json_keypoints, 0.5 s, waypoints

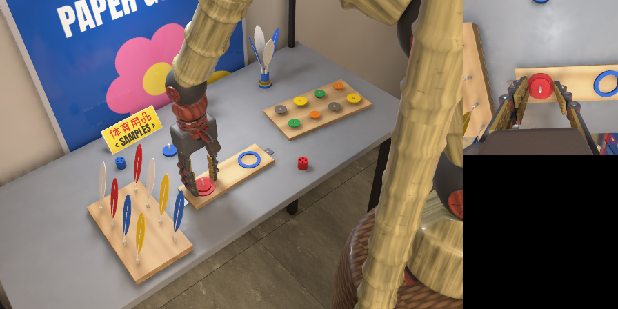R 501 300 37, 0 0 -100, 29 -96 0, 50. Base. Camera -275 441 873, 69 -20 -70, -34 -94 -7
{"arm": {"points": [500.3, 299.8, 157.1, 490.4, 333.0, 37.1, 510.9, 266.5, 37.2]}, "base": [0.0, 0.0, 0.000]}

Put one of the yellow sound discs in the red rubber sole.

{"arm": {"points": [514.3, 281.0, 201.3, 505.0, 312.7, 81.2, 524.1, 248.9, 81.4]}, "base": [0.0, 0.1, 0.000]}
